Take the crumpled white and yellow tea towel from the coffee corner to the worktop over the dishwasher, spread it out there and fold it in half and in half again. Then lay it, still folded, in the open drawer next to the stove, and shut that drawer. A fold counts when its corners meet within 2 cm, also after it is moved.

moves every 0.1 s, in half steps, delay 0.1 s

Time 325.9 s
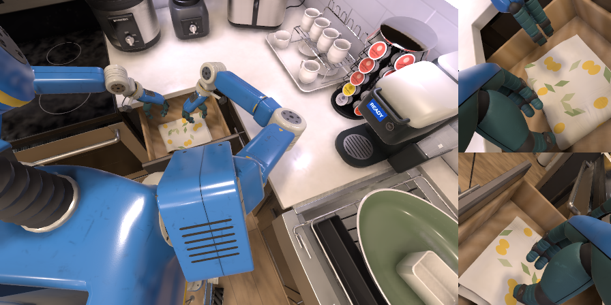C564 R468682381508600502406508467034t515522624i521571625m504572626e537625329 L423679382482598490414479453034t515478624i521429625m504429625e338601346

R562498544 L503490492497496505500
R545496530500502500500 L501492494
R524496515 L500496496499498502500
hold
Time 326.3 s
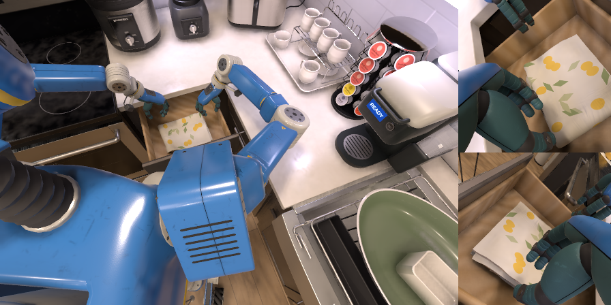C564 R480682389506600502405506468034t515522624i521571625m504572626e538622330 L423678381479597488416476451034t515478624i521429625m504429625e339600346

hold
L499498497
hold
R497500508499502502500
R493502526497502508500
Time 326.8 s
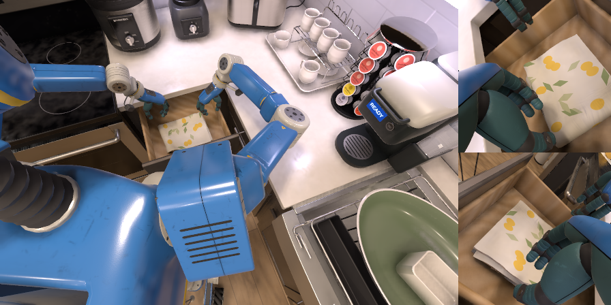C564 R480682390506600502405507469034t515522624i521571625m504572626e539622330 L423678381479597488416476451034t515478624i521429625m504429625e339600347

R487504544496502514500
R482506555496504518500
R482506555496504518500
R485506547495504516500
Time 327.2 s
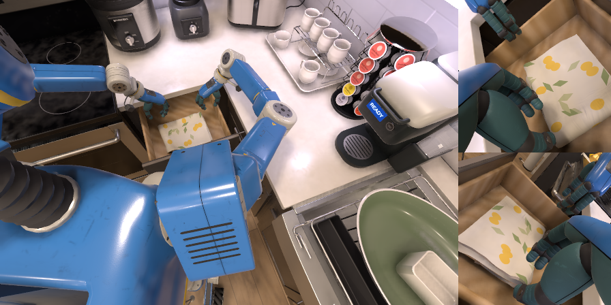C564 R477683399496600499404496471034t515522624i521571625m504572626e531623334 L423678381479597488416476451034t515478624i521429625m504429625e339600347

R489502533498502511500
hold
hold
hold
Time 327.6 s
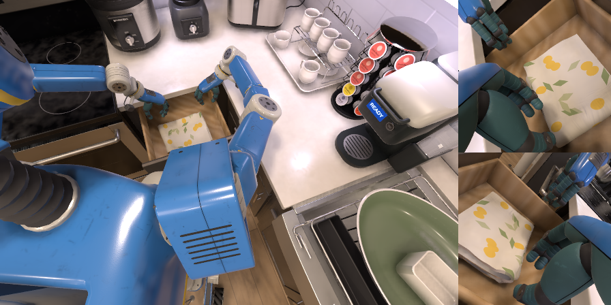C564 R475684405490599497405489472034t515522624i521571625m504572626e521623340 L423678381479597488416476451034t515478624i521429625m504429625e339600347

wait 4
R499496497
hold
hold
R500494493501502498500 L521500492501502498500t500504500i500496500m500496500
